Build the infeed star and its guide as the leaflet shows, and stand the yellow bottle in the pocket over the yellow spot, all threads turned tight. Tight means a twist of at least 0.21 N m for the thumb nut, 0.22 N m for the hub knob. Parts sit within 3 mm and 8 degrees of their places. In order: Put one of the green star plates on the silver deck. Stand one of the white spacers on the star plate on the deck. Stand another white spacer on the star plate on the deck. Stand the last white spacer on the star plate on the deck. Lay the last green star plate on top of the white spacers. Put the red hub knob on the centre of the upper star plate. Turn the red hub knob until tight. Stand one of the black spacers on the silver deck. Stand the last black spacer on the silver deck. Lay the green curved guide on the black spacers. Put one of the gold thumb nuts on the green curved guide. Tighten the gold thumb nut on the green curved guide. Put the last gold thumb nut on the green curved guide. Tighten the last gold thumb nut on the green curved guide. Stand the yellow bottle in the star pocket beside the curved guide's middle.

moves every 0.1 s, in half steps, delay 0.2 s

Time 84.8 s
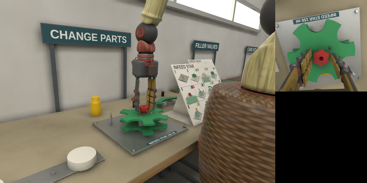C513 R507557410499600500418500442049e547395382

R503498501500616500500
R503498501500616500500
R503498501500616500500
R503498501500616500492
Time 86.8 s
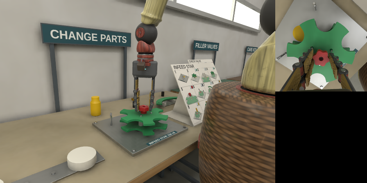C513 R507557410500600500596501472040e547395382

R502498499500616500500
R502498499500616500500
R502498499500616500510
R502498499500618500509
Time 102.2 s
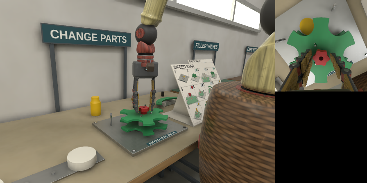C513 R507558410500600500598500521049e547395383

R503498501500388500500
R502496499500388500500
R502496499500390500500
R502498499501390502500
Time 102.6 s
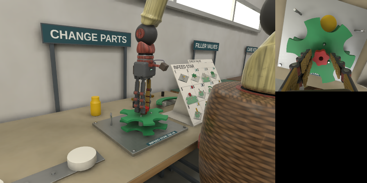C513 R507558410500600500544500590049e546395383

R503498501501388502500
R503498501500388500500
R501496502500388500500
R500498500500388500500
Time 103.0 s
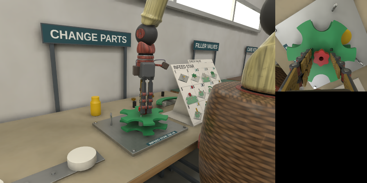C513 R507558410499600500468499595049e547395383

R502496499500390500486
R503498498500390500500
R502496499501402502500
R503498501500476500500
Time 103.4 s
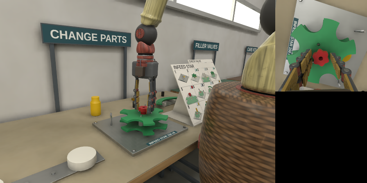C513 R507558410500600500410500544049e546395383

R503496501500558500500
R503498501500602500500
R502498499500610500500
R502498499500612500500
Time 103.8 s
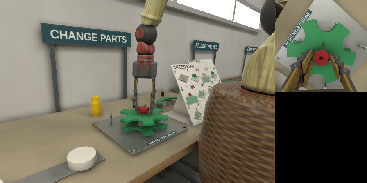C513 R507558410500600500403500524042e547395383

R502498499500612500500
R502498499500612500492
R502498499500612500500
R502498499500612500500
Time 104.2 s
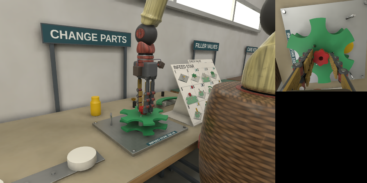C513 R507558410500600500449500586040e546395383

R502498499500612500500
R502498499501612502500
R502498499501610502500
R502498499500610500500
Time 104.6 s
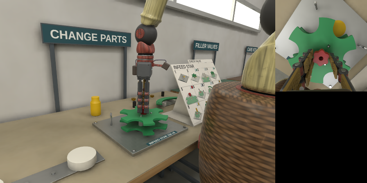C513 R507558410500600500525500597040e546395383

R502498499500612500500
R502498499500612500500
R502496499500612500500
R502496499500612500500
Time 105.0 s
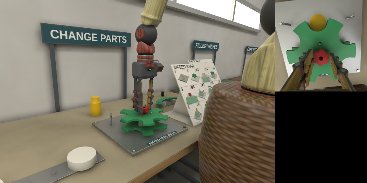C513 R507558410500600500587500550040e546395383

R503496501500612500500
R503496501500612500500
R503496501500612500500
R503496501500610500500
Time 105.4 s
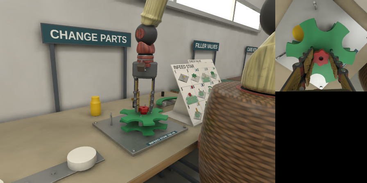C513 R507558410500600500596500474040e547395383

R503496501500610500500
R503496501500612500500
R503496501500612500510
R503496501500612500509
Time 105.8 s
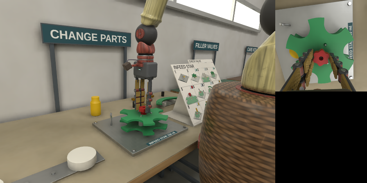C513 R507558410500600500549500413040e547395383

R503496501500604500500
R501498502500490500500
R501498502500450500500
hold
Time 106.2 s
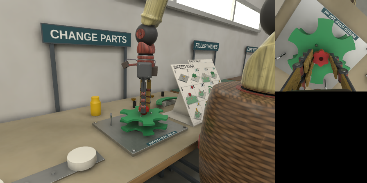C513 R507558410499600500475500403041e547395383

hold
hold
hold
hold
R502496499500498500497
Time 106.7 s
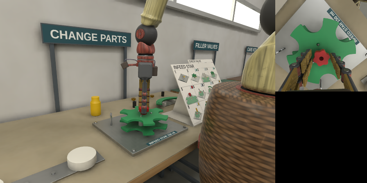C513 R507558410500600500497500400049e546395383

R502496499500464500500
R502496499500422500497
R502498499500394500500
R502498499500392500500
R502498499500424500500
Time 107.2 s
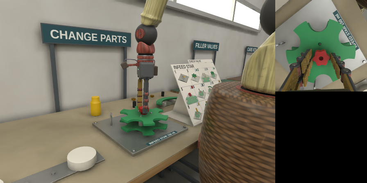C513 R507558410500600500522500403046e546395383

R502496499500466500500
hold
R503496501498500501489
hold
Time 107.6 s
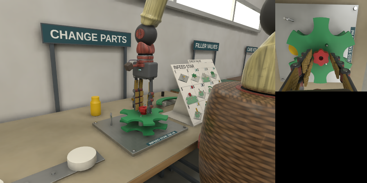C513 R507558409500600501569501428046e546395382

R503498501
hold
hold
hold
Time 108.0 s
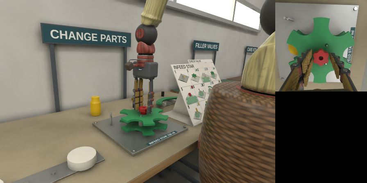C513 R507558410499600500569500428046e546395383

hold
R502496499500500500492
R502496499500502500500
R502498499500528500500
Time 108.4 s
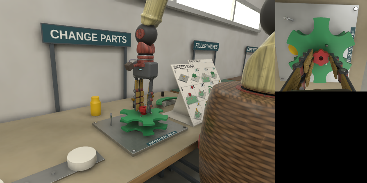C513 R507558410499600500569500428040e546395383

R502498499500562500500
R502496499500584500500
R503496501500588500510
R504498500500562500500
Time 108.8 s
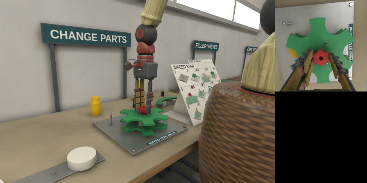C513 R507558410499600500555500416040e546395383

R504498500500530500500
hold
hold
hold
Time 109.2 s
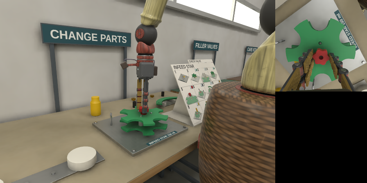C513 R507558410499600500517500401040e546395383

R502496499
hold
hold
R502470503500498500500
R499448514500496500497
